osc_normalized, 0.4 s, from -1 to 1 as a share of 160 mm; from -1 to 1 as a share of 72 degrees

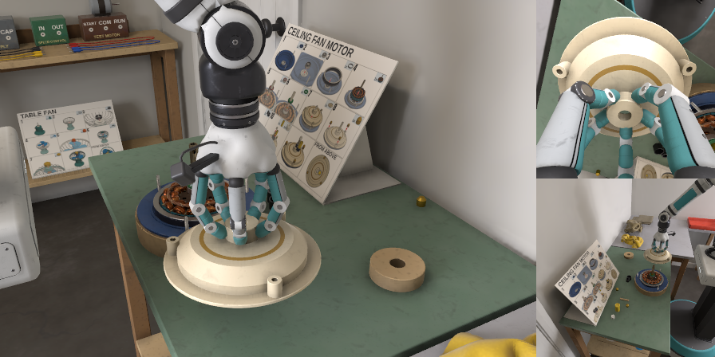R 414 -94 138, 1 -1 -100, 41 91 0, 34, tips 0 -25 145, 24 -8 146, 14 20 145, -14 21 146, -25 -8 146. Base. Camera 196 -640 511, 38 80 -46, 90 -43 -1

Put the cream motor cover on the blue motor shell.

[0.020, 0.480, 0.411, 0.001, -0.008, -0.151, 0.76, 0.000, 0.000, 0.000, 0.000, 0.000, 0.000, 0.000, 0.000, 0.000, 0.000, 0.000, 0.000, 0.000, 0.000, 0.000, 0.000, 0.000, 0.000]
